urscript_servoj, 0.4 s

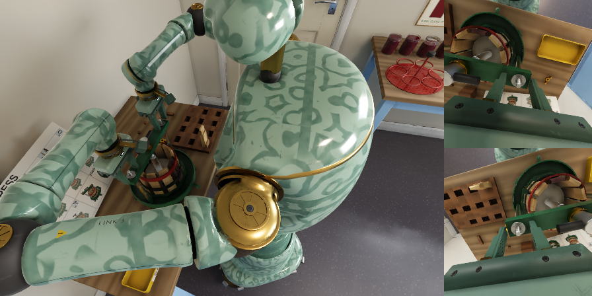R joints 98 31 -94 110 125 -105 112, 416 -101 1056, 0 0 -100, 1 100 0, 45. L joints 109 32 -107 111 126 -91 103, 418 115 1056, 0 -1 -100, 1 100 -1, 45. Torso joints 384. Base. Camera 25 366 1628, 21 -56 -80, -96 -27 -6
servoj([1.7166, 0.5411, -1.6418, 1.9213, 2.1871, -1.8329, 1.9612]) # right
rq_move(152) # right
servoj([1.9069, 0.5558, -1.8717, 1.9372, 2.1918, -1.5957, 1.7940]) # left
rq_move(152) # left
set_torso([0.384])
set_base([0.000, 0.000, 0.0000])

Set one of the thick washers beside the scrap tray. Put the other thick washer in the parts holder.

servoj([1.7136, 0.5403, -1.6410, 1.9196, 2.1855, -1.8333, 1.9533]) # right
rq_move(219) # right
servoj([1.9060, 0.5554, -1.8729, 1.9369, 2.1879, -1.5955, 1.7943]) # left
rq_move(219) # left
